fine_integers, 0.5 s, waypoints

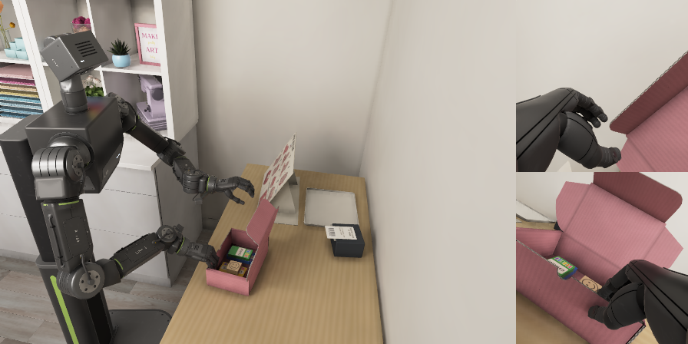R 444 -77 61, 41 16 -90, 90 -25 36, 1, tips 14 31 104, 17 45 106, 3 44 105, -10 42 102, -23 42 91. L 561 21 267, 75 -6 -66, -65 13 -75, 37, tips 12 -15 105, 17 -64 106, 3 -65 105, -11 -66 102, -23 -67 92. Base. Camera 542 -1030 979, 5 87 -50, 100 -4 3
44418,-7684,6103,22925,18389,6431,101,1401,3077,10445,1740,4513,10621,323,4363,10467,-1000,4168,10166,-2282,4244,9116,56103,2091,26676,-15749,18517,-7740,3720,1241,-1467,10482,1748,-6435,10558,335,-6460,10503,-1055,-6565,10210,-2269,-6712,9191,0,0,0

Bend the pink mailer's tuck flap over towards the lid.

44521,-8355,10190,22963,18360,6504,2708,1292,1695,10459,1732,6054,10595,322,5907,10557,-1004,5800,10208,-2324,5933,9210,56412,7881,26433,-17442,20768,-8429,3051,1304,-1710,10476,1747,-6138,10508,336,-6128,10513,-1059,-6227,10209,-2273,-6400,9193,10,17,0
